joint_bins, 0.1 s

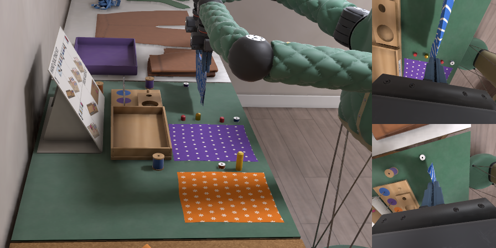R joints 104 84 -97 126 95 -95 -41, 568 -476 165, 0 0 -100, -99 13 0, 2. L joints 97 1 -90 98 -83 89 0, 592 -289 165, 0 0 -100, -99 12 0, 2. Torso joints 565. Camera 1134 1622 891, -22 -88 -43, -97 22 6

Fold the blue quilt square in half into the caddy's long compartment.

128 127 128 128 128 128 129 2 128 129 128 129 128 128 128 1 128
